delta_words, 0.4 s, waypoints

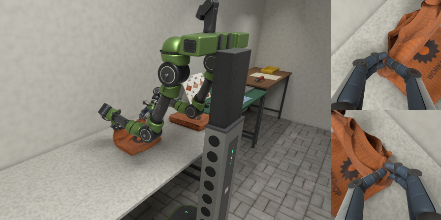R -158 737 1710, -64 76 -4, -26 -18 95, 0, tips 0 -6 140, 12 6 143, -12 7 144. L -304 738 1523, -11 76 64, 98 18 -4, 0, tips 0 6 144, 12 -5 146, -12 -8 144. Base. Camera 1670, 1 36 93, 100 -3 0

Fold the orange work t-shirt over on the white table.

R right 7 up 3 near 5 tipaway 3 ccw 5 tipleft 2t500521488i500482490m500481490 L right 6 up 3 near 6 tipaway 2 cw 4 tipleft 3t500471480i500526485m500521489 B500500500
